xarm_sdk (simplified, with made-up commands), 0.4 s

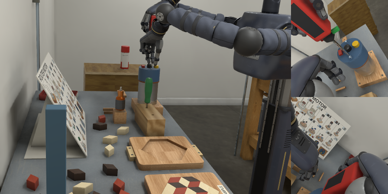R 527 -141 366, 1 2 -100, 98 -18 1, 35, tips 15 21 124, 20 72 126, 4 72 125, -13 70 122, -28 87 110. L 563 -52 258, 0 0 -100, -1 100 0, 30, tips 15 -25 124, 24 -69 125, 7 -69 125, -10 -40 66, -21 -39 59. Base. Camera 1144 1195 509, -39 -88 -28, -92 39 7
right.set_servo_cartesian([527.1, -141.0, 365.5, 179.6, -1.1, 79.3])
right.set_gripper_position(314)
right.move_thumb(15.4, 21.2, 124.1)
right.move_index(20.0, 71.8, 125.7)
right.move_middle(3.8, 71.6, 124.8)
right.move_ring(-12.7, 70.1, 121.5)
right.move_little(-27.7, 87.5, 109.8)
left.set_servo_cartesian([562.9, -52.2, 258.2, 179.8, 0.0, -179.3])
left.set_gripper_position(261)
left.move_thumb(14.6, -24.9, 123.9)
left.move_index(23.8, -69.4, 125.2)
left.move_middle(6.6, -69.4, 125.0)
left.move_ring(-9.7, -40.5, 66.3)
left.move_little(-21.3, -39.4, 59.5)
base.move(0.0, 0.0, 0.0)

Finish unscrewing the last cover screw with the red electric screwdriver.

right.set_servo_cartesian([528.0, -139.5, 357.3, 179.6, -1.1, 79.3])
right.set_gripper_position(186)
right.move_thumb(16.3, 60.2, 109.2)
right.move_index(20.2, 47.8, 118.1)
right.move_middle(4.5, 56.7, 119.0)
right.move_ring(-11.8, 64.8, 120.3)
right.move_little(-27.7, 87.7, 110.0)
left.set_servo_cartesian([562.6, -52.2, 258.2, 179.8, 0.0, -179.3])
left.set_gripper_position(260)
left.move_thumb(14.7, -24.8, 123.9)
left.move_index(23.3, -69.2, 125.2)
left.move_middle(6.8, -69.7, 125.1)
left.move_ring(-9.7, -40.5, 66.4)
left.move_little(-21.2, -39.3, 59.5)
